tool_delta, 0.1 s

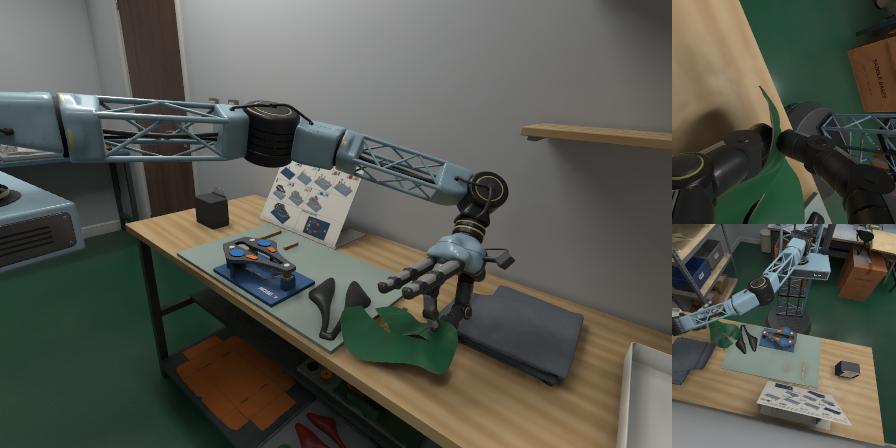R 205 391 530, -38 72 -58, -76 -60 -25, 0, tips 0 -18 177, 30 124 158, 0 4 173, -30 125 157. Base. Camera 514, 1 36 93, 100 -4 0

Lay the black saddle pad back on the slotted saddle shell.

R527482507504503495500t500505498i500501499m500489494r500502497 B500500500
